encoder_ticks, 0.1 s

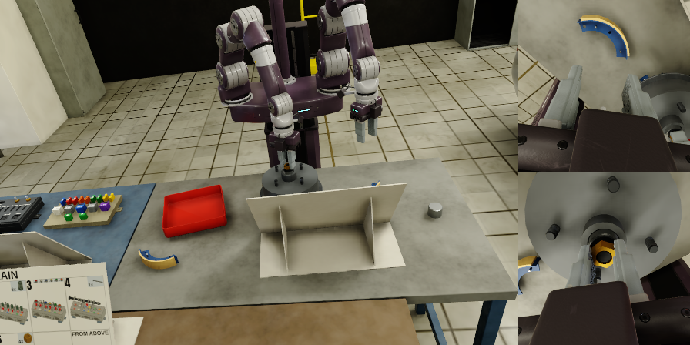R joints -32 22 31 100 0 27 57, 369 3 1021, 0 0 -100, -42 -91 0, 23. L joints 14 11 17 119 -1 33 28, 364 267 1103, 0 1 -100, 66 -75 -1, 46. Torso joints 832. Base. Camera 1538 94 1773, -82 -14 -55, -7 99 -15
1686,2303,2399,3180,2046,2359,2697,23,2209,2176,2241,3399,2040,2424,2365,46,832,0,0,2048

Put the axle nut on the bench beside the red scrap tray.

1685,2304,2398,3178,2043,2361,2399,0,2209,2176,2241,3399,2040,2424,2365,46,832,0,0,2048
